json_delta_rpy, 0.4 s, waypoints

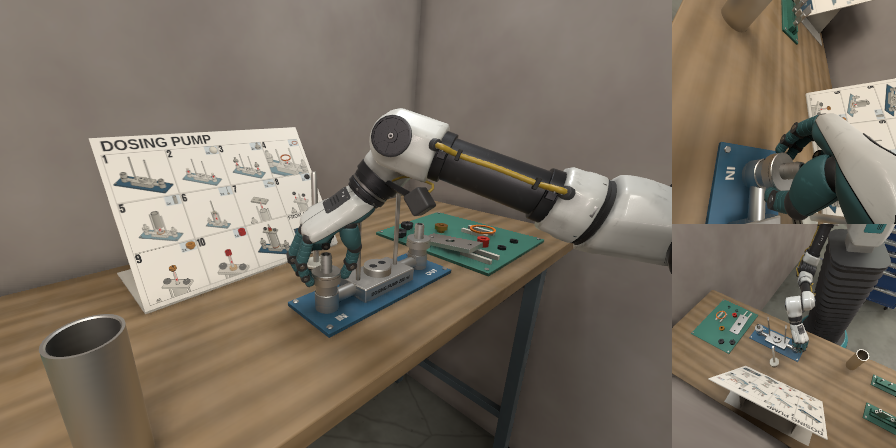R 512 -304 890, 16 -20 -97, 78 63 0, 40, tips 15 18 124, 24 73 125, 6 74 126, -10 40 66, -21 40 59. Base. Camera 282 106 1133, 43 -84 -33, -89 -46 -1

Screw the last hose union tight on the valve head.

{"arm": {"position": {"x": 0.3, "y": 0.4, "z": -0.6}, "rotation": {"roll": 0.1, "pitch": 0.1, "yaw": -6.7}, "grip": 0.22, "thumb": {"thumb_x": 3.0, "thumb_y": 33.6, "thumb_z": -10.7}, "index": {"index_x": -1.3, "index_y": -14.9, "index_z": -4.1}, "middle": {"middle_x": 0.0, "middle_y": -14.8, "middle_z": -6.2}, "ring": {"ring_x": 0.0, "ring_y": 0.3, "ring_z": -3.9}, "little": {"little_x": -0.1, "little_y": 0.0, "little_z": -3.4}}, "base": {"forward": 0.0, "left": -0.1, "turn_left": 0.0}}
